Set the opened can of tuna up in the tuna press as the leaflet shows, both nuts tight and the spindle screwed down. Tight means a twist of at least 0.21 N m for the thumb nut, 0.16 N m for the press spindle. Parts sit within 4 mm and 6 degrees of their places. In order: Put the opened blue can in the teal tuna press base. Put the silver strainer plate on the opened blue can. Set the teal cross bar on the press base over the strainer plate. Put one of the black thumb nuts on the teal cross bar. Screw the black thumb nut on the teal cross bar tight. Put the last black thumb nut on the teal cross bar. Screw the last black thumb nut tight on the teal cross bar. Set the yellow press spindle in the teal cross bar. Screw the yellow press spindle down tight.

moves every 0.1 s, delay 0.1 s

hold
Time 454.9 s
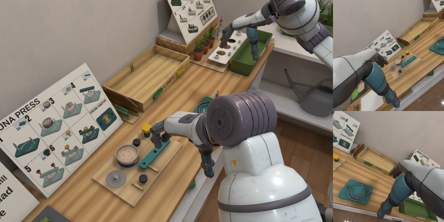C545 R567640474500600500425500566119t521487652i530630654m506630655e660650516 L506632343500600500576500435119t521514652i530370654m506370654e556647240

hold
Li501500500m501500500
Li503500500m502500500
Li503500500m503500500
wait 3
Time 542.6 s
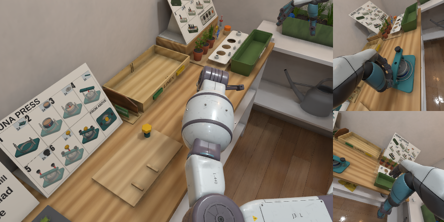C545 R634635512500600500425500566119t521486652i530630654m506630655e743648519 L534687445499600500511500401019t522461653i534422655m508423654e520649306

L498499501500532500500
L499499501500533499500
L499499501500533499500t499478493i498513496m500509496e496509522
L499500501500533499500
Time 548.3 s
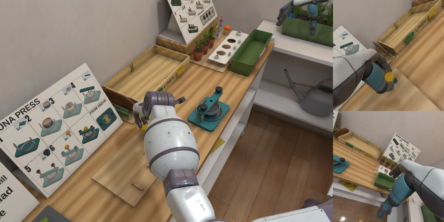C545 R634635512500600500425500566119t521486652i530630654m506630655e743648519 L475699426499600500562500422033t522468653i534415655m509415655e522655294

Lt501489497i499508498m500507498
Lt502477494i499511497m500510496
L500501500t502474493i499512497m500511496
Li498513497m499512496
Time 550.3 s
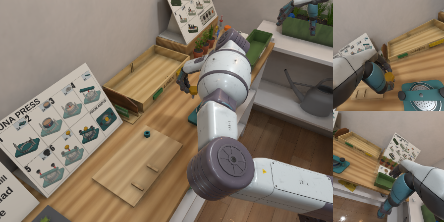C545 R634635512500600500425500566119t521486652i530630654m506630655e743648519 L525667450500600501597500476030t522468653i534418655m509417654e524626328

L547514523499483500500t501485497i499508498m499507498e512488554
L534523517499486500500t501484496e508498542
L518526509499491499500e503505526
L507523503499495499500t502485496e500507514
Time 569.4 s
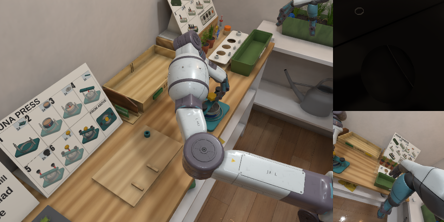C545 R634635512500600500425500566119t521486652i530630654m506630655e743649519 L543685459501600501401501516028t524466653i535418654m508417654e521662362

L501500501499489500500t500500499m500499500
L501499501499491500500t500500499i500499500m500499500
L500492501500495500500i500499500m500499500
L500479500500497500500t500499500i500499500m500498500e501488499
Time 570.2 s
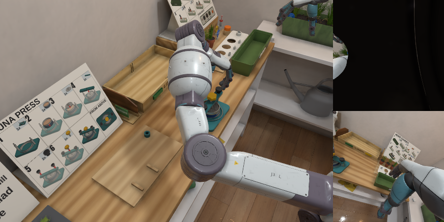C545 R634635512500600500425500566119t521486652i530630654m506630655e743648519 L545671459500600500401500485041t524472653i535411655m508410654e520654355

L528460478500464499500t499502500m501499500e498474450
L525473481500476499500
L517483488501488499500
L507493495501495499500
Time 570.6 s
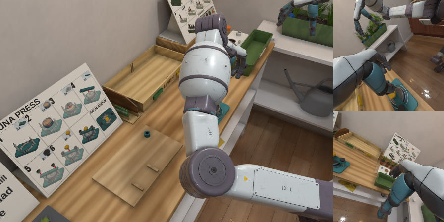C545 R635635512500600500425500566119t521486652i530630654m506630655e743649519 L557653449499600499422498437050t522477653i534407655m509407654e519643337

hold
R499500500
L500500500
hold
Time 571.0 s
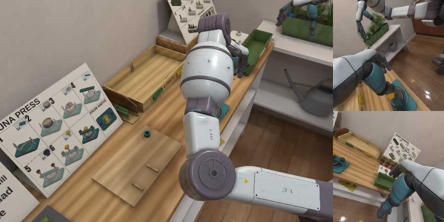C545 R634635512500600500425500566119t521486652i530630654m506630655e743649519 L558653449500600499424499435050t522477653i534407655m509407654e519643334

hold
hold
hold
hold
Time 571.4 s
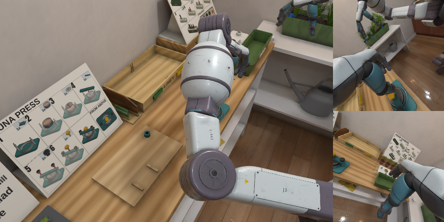C545 R634635512500600500425500566119t521486652i530630654m506630655e743648519 L558652449500600500424500436050t522477653i534407655m509407654e519643334

hold
hold
hold
hold
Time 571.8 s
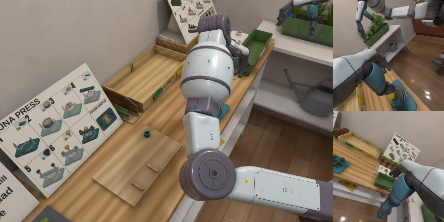C545 R634635512500600500425500566119t521486652i530630654m506630655e743648519 L558652449500600500424500436050t522477653i534407655m509407654e519643334

done
